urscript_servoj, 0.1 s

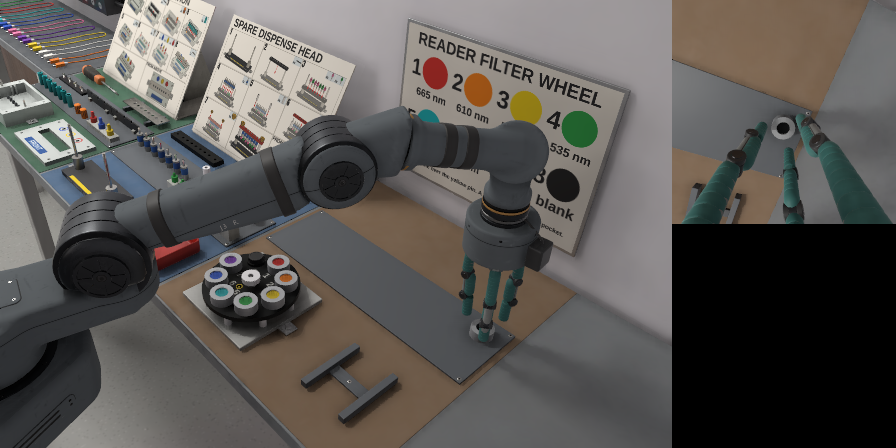R joints 33 18 65 36 -27 91 59, 520 -497 45, 4 -4 -100, 67 -74 5, 51. Torso joints 729. Base. Camera -197 -570 705, 73 35 -59, 44 -90 3
servoj([0.5790, 0.3211, 1.1278, 0.6241, -0.4663, 1.5932, 1.0297])
rq_move(154)
set_torso([0.729])
set_base([0.000, 0.000, 0.0000])

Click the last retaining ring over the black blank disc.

servoj([0.5622, 0.3389, 1.1538, 0.6318, -0.4492, 1.5511, 1.0451])
